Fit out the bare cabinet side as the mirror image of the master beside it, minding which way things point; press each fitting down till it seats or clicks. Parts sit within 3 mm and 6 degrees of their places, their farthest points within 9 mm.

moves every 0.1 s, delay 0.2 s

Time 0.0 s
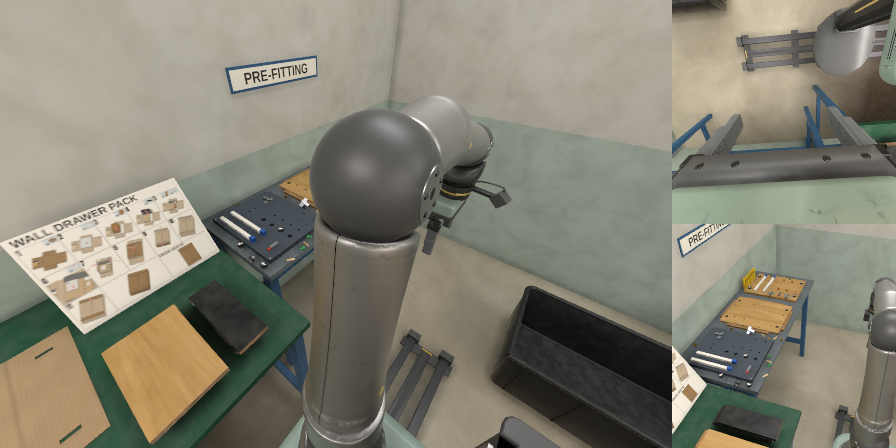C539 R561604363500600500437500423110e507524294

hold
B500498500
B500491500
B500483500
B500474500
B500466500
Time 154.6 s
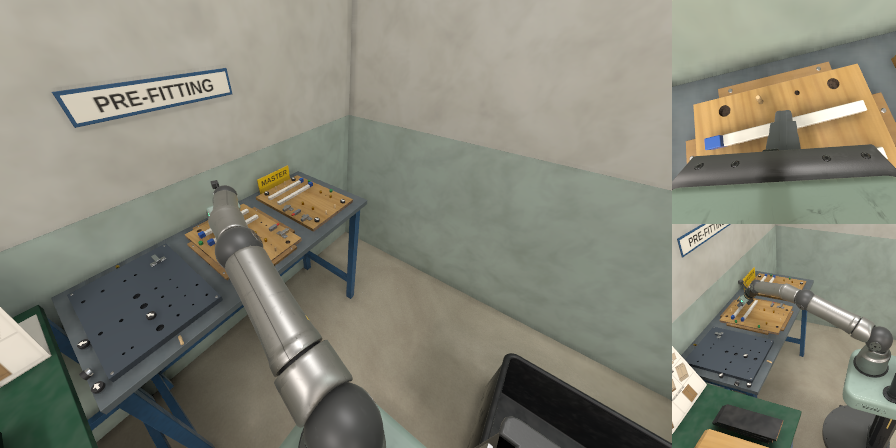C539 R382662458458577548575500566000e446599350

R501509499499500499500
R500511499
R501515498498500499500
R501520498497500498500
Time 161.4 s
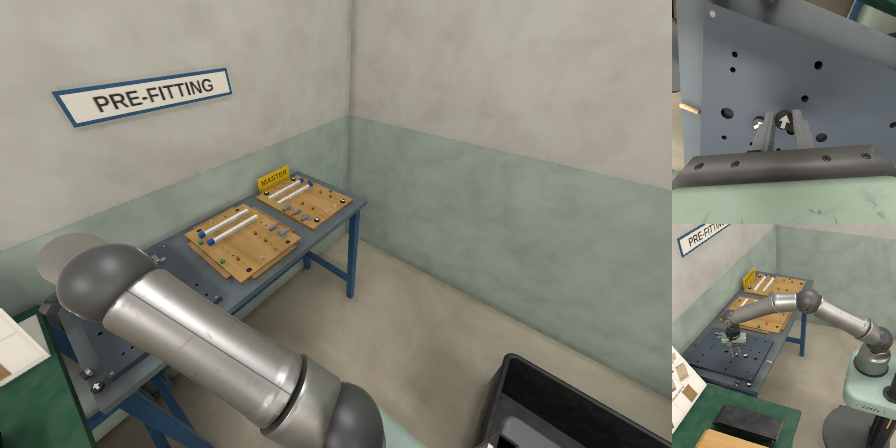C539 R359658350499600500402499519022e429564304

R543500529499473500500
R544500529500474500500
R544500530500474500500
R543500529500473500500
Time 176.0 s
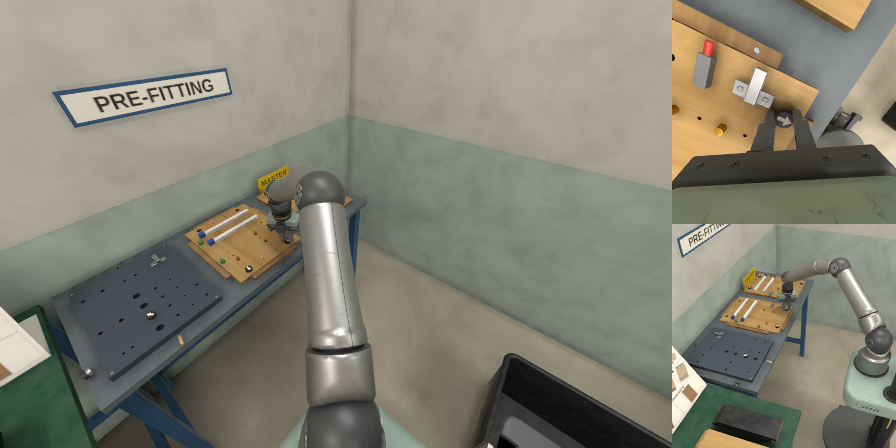C539 R453668430501600507599500484022e492568356

R499500500500500500508
R500499500
R501496500
R500492500
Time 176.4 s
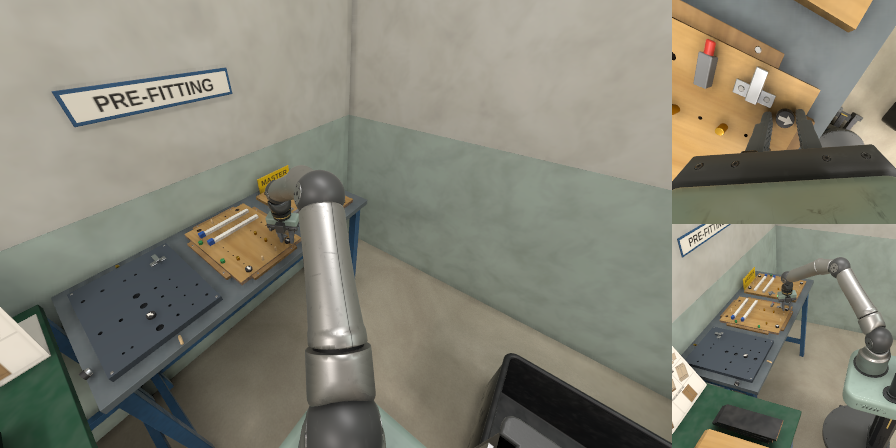C539 R453668430501600507599500484030e492568356

R500487500
R500483500
R500485500
R500489500
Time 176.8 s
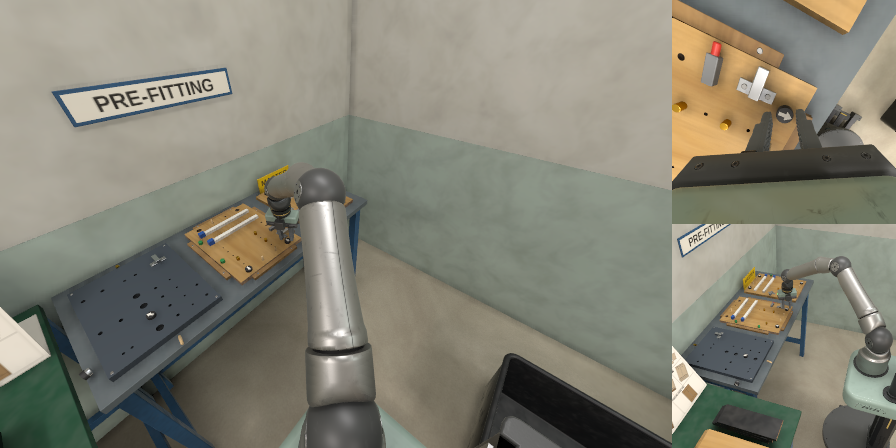C539 R453664430501600507599500484030e492566355

R500495500
hold
hold
hold
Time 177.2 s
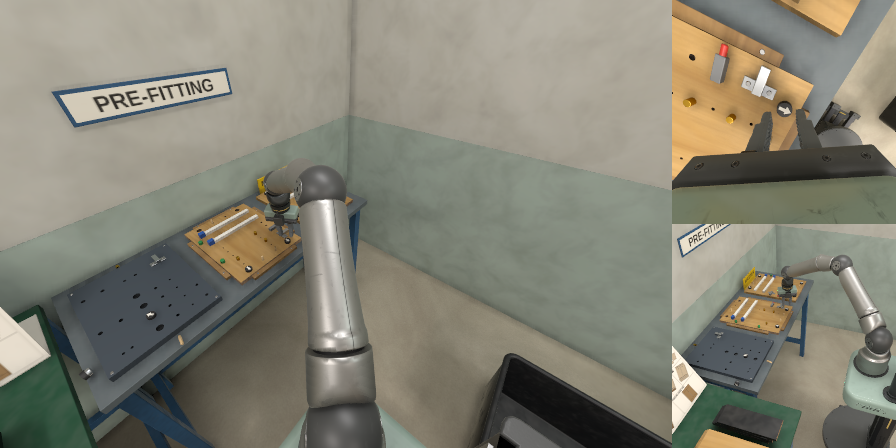C539 R453660429501600507599500484030e492564353

hold
B500505500
B500515500
B500525500
B499527500
B499517500
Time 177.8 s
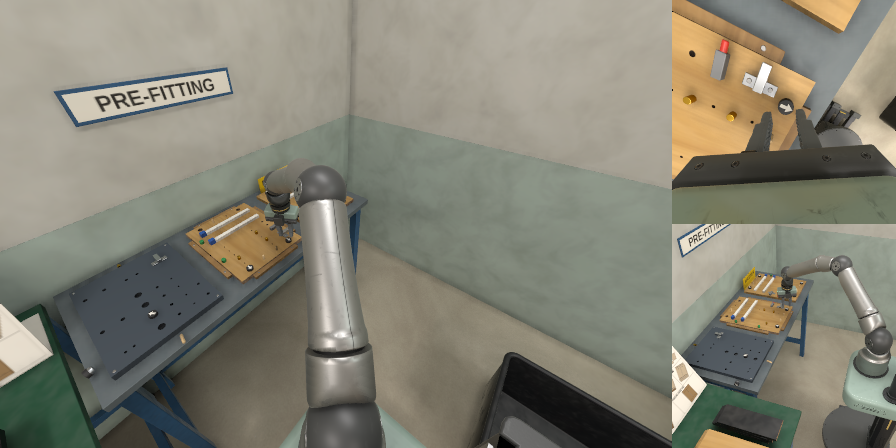C539 R453660429501600506599500484030e492564353

R501500501
hold
hold
hold
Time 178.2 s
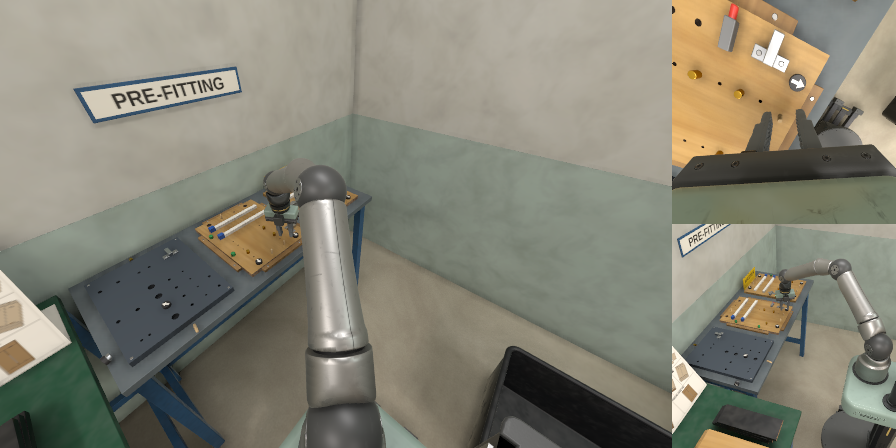C539 R453660430501600507599500484030e492564353

hold
hold
hold
R500499500e500502499
Re501504498
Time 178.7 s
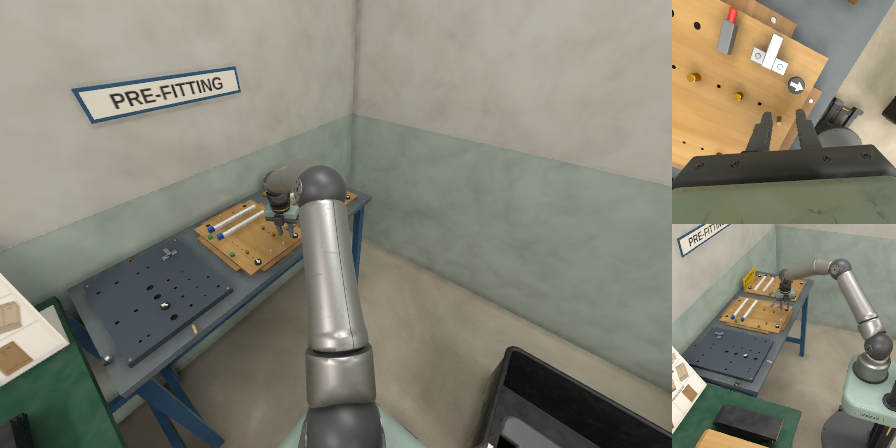C539 R453660430501600507599500484030e492564353

Re501507497
Re501509496
Re501511495
Re501511495
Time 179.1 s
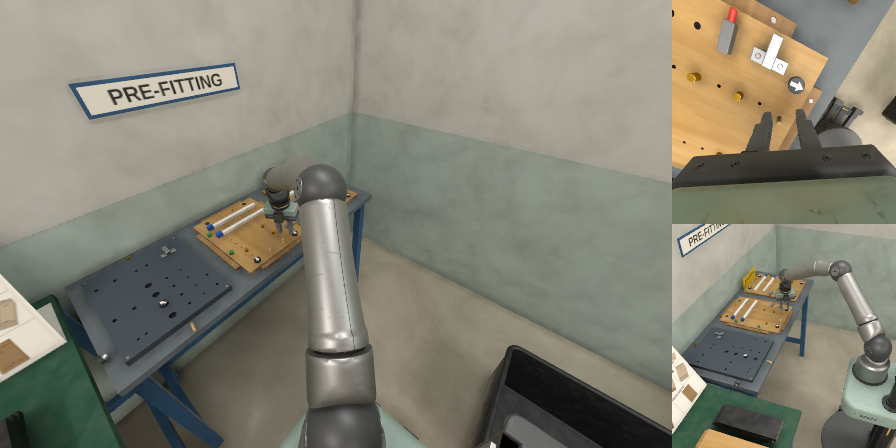C539 R453656430501600507599500484030e493562353

Re500512495
Re500511496
R500500500e501510497
R500501500e501508498
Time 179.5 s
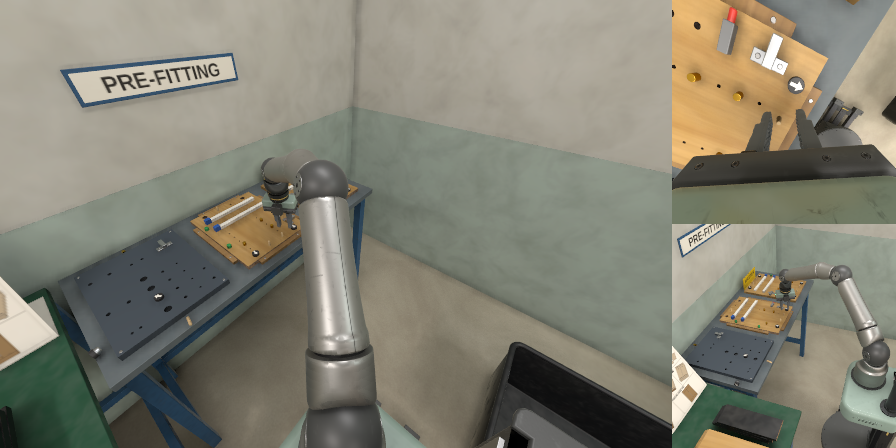C539 R453648430501600507599500484030e493559350

Re500506499
hold
hold
hold
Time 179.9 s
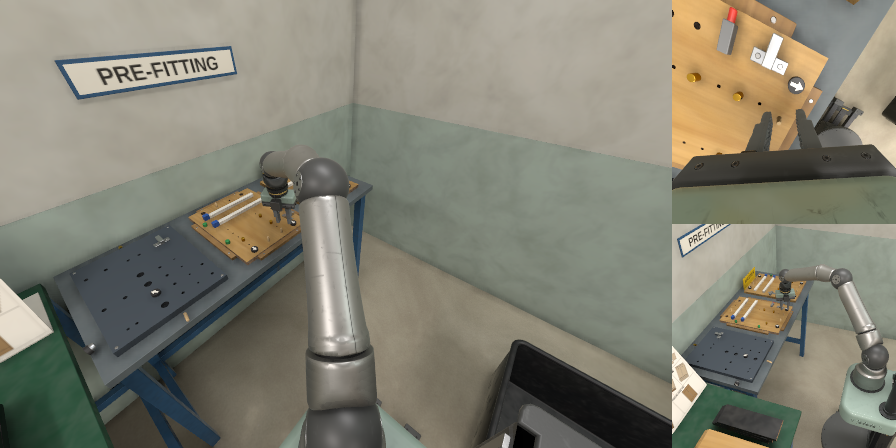C539 R453644430501600507599500484030e493559349

hold
R496496499500499501491
R490491498501498502500
R472490496504494504500
R454492493506490506500
R443495491508488507500
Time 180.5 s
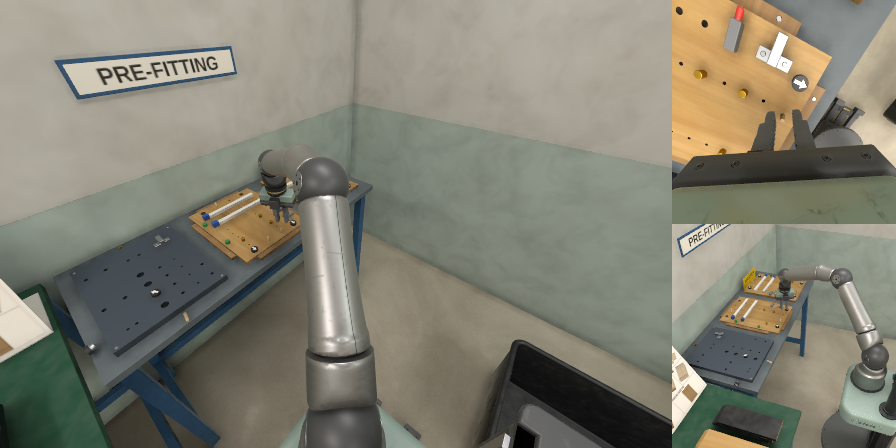C539 R450641429498600508599503487021e492557348

R439497491509487508500
R437498490509486508500
R437499490509486507500
R438500490510487507500
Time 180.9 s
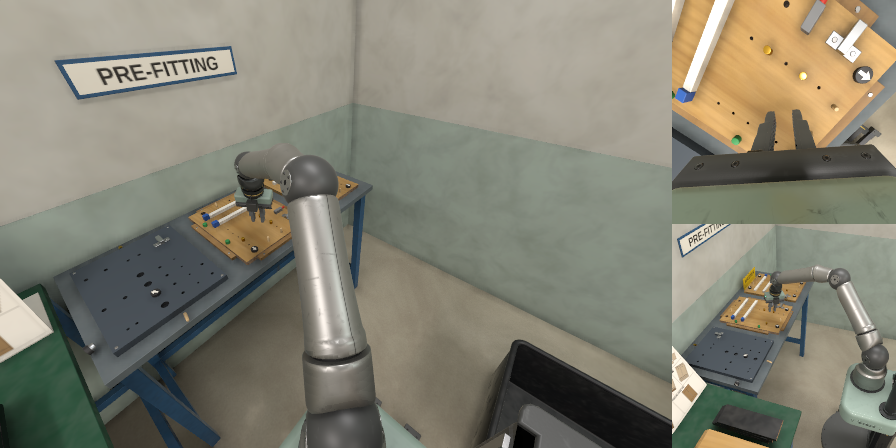C539 R428639426487598517599512504021e487556346

R438501490511487507500
R438501490511487507500
R438501490512488506500
R438502490512488506500
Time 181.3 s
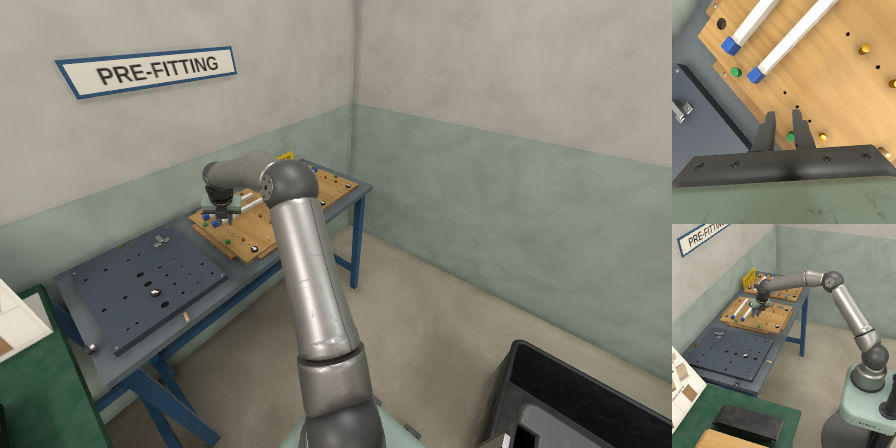C539 R397639421471591528593521529021e476559345

R438503490513488506500
R439503491513489506500
R438503490513489505500
R439504491514490504500
